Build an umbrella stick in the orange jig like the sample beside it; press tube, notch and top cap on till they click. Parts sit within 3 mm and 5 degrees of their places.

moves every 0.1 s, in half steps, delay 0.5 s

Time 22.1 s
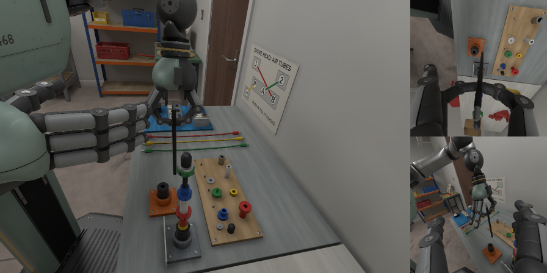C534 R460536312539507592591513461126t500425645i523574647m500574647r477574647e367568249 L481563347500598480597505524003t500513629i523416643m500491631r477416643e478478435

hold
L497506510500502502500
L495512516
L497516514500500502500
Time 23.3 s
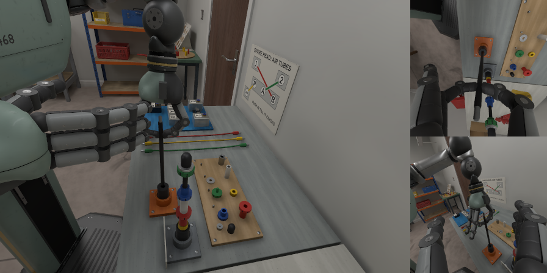C534 R460536312539507592591513461126t500425645i523574647m500574647r477574647e367568249 L476570344497598480598507521003t500513629i523416643m500491631r477416643e480482431

L498526502
L498524502
L498522502
L498522504
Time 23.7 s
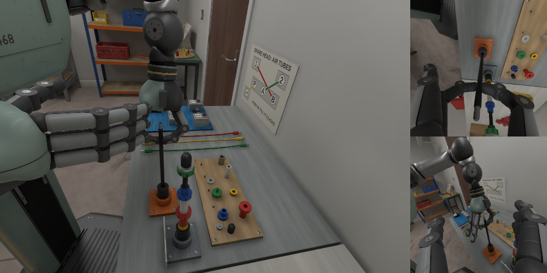C534 R460536312539507592591513461126t500425645i523574647m500574647r477574647e367568249 L476574344498598480598507521003t500513629i523416643m500491631r477416643e481484430

L496530504
L496528504
L496526504500500502500m500536467
L496514504
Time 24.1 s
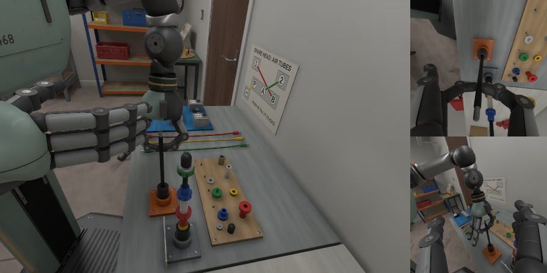C534 R460536312539507592591513461126t500425645i523574647m500574647r477574647e367568249 L476579344498598480598507521004t500513628i523416643m500491630r477416643e482488429

L496502506
L496492504e498490500
L496484504e496484498
L496484502
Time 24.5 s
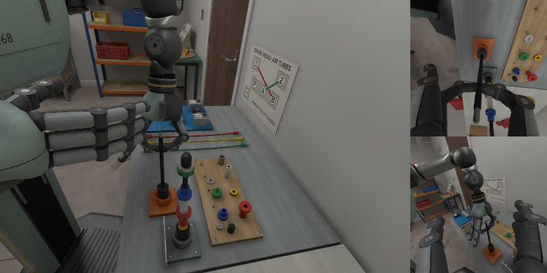C534 R460536312539507592591513461126t500425645i523574647m500574647r477574647e367568249 L476580344498598479598506521004t500513627i523416643m500490629r477416643e482489429

L496490502t500476480m500535465
hold
hold
L500504502
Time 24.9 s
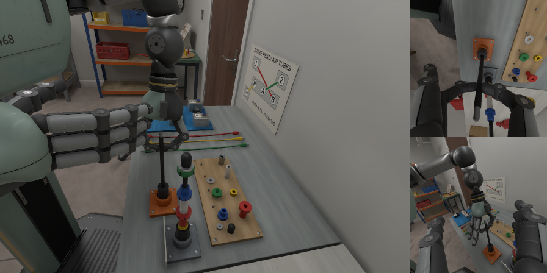C534 R461536312539507592591513461126t500425645i523574647m500574647r477574647e367568249 L476579344497598480598507521004t500513628i523416643m500491630r477416643e482488430

L498510502t500481486i500496498m500530475r500496498
L498508502t500493496i500499499m500512493r500499499
Lt500501500i500501500m500501500r500501500
Li500501501m500499500r500501501
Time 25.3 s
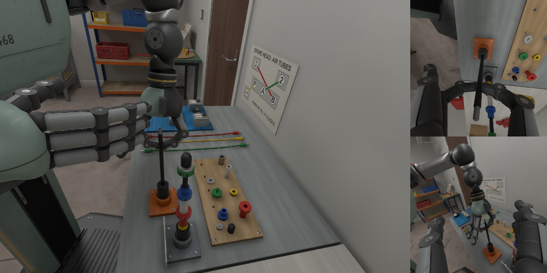C534 R460535312539507592591513461126t500425645i523574647m500574647r477574647e367568249 L476577344497598479598507521003t500513629i523416643m500491631r477416643e481486430

Lt500501500i500503502r500503502
Lt500501499m500500499
Lt500503499i500497498m500497499r500497498
Lt500506499i500490494m500493499r500490494
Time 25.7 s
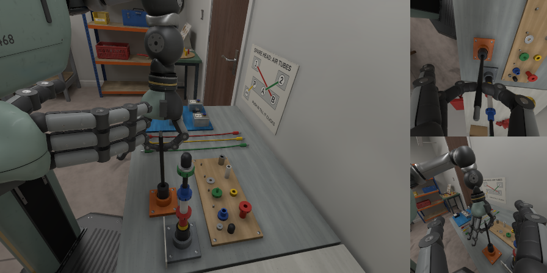C534 R460536312539507592591513461126t500425645i523574647m500574647r477574647e367568249 L476579344497598479598507521004t500513629i523415642m500492631r477415642e481487430

Lt500509499m500489499
Lt500506500i500490493m500492500r500490493
Lt500502500i500491494m500496500r500491494
Lt500500501i500492494r500492494
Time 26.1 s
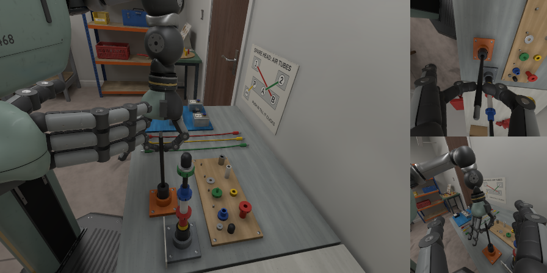C534 R460536312539507592591513461126t500425645i523574647m500574647r477574647e367568249 L476579344497598479598507521008t500515629i523418644m500489631r477418644e481487430

Lt500503506i500493494m500496505r500493494
Lt500518515m500482514
Lt500536518m500462517
Lt500543512i500498498m500458511r500498498
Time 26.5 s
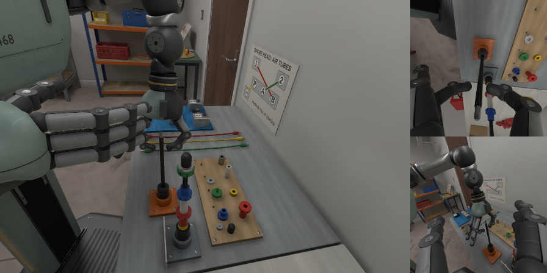C534 R460536312539507592591513461126t500425645i523574647m500574647r477574647e367568249 L476579344497598479598507521024t500522628i523407637m500480630r477407637e481487430

Lt500536504m500464502
Lt500525498
hold
hold
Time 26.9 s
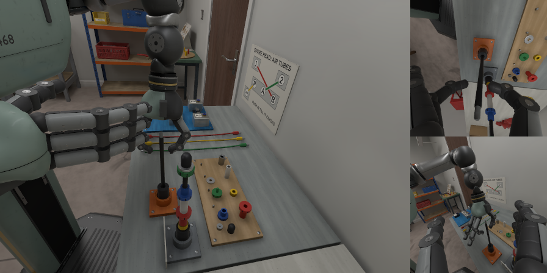C534 R460536312539507592591513461126t500425645i523574647m500574647r477574647e367568249 L476579344497598479598507521043t500531638i523399631m500469640r477399631e481487430

L499500518498502500500t500500499m500501500
L505502534494506498500t500496500m500505500
L519508545486512497500t500492500m500509500
L536514545482516497500t500490500m500510500
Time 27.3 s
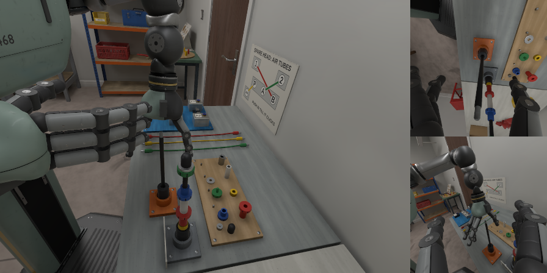C534 R460536312539507592591513461126t500425645i523574647m500574647r477574647e367568249 L476579344497598479598507521126t500572646i523398629m500428647r477398629e481487430

L545520539482516497500t500489500m500511500
L550524528482516495500t500491500m500511500
L552528518484514495500t500493499m500511500
L555528512488512497500t500494499m500511500
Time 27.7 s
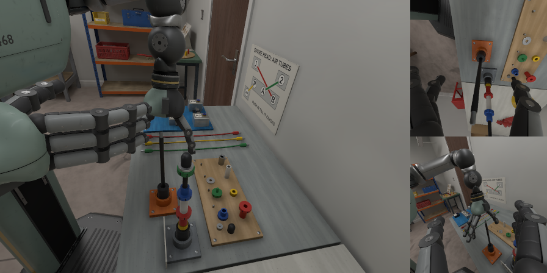C534 R460536312539507592591513461126t500425645i523574647m500574647r477574647e367568249 L477580348497597476598507517124t500572645i523398629m500430647r477398629e481488435

L553528506490510499500t500494499m500511500e500520506
L553530506490508497500t500493500m500512500e500518502
L554528502490506497500t500492500m500512500
L552530502492506499500t500491500m500512500
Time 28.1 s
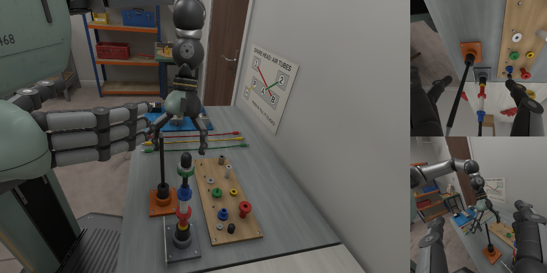C534 R460536312539507592591513461126t500425645i523574647m500574647r477574647e367568249 L488585356496593464600506504099t500560646i523398629m500444647r477398629e479494451

L552530498492506499500t500491500m500512500
L552532496492506499500t500491500m500512500
L550532496494506498500t500491500m500505500
L550532496494504496500t500491500m500505500
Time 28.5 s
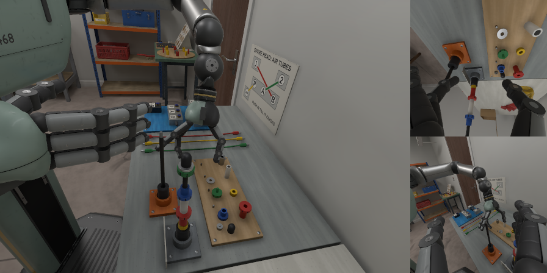C534 R460536312539507592591513461126t500425645i523574647m500574647r477574647e367568249 L500591357494590457600504496079t500554645i523398629m500457647r477398629e478499454

L548534496494504496500t500490500
L546536498494504498500t500489500
L544542499496504498500t500495500
L538544497496504498500t500489498i500502502m500518495r500502502
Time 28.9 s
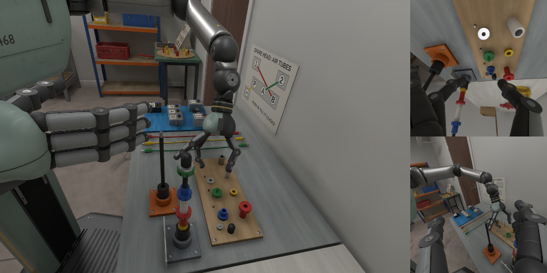C534 R460536312539507592591513461126t500425645i523574647m500574647r477574647e367568249 L512598356492587452600504491056t500544645i523398629m500471647r477398629e479505451

L524538498t500499500i500499500m500501500r500499500
L512532501498500498500t500496500m500497501
L504516502t500498501
hold
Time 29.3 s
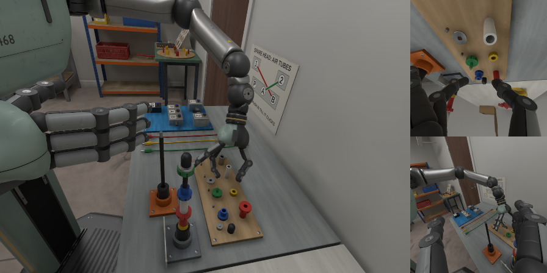C534 R460536312539507592591513461126t500425645i523574647m500574647r477574647e367568249 L523607355492585449599502487042t500534645i523398629m500474647r477398629e481511444

Lt500498500
L498498502500500500500
hold
L498500502t500498500i500499499m500502500r500499499
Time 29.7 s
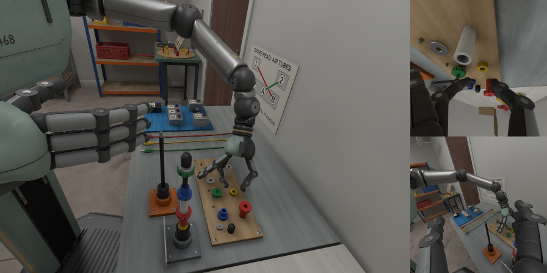C534 R460536312539507592591513461126t500425645i523574647m500574647r477574647e367568249 L528615354491584447599501486034t500529645i523398629m500477646r477398629e482517438

L502506504t500497499m500504499
L507516508t500493498i500501501m500511497r500501501
L504520506t500499500i500499499m500502500r500499499
L500520502t500496499i500500499m500506498r500500499
L498518502t500501501i500498498m500498501r500498498
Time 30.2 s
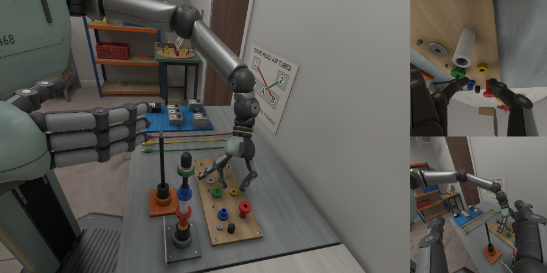C534 R460536312539507592591513461126t500425645i523574647m500574647r477574647e367568249 L528615354491584447599501485035t500527645i523398630m500475647r477398630e482517437

L498514504t500497501i500498498m500502501r500498498
Lt500497501m500502502
L498500502t500496501
Lt500495500m500505500
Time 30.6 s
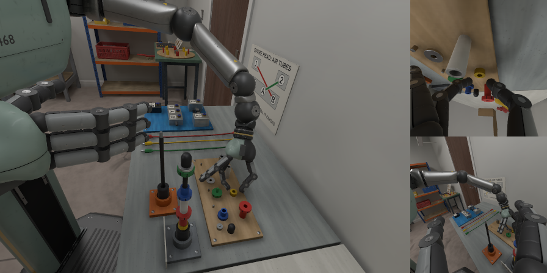C534 R460536312539507592591513461126t500425645i523574647m500574647r477574647e367568249 L529618355491584447599501485024t500523644i523399631m500481645r477399631e482519436

Lt500494500m500506500
Lt500496498m500507497
Lt500491497i500501500m500514494r500501500
L496500502t500487494i500504503m500520490r500504503
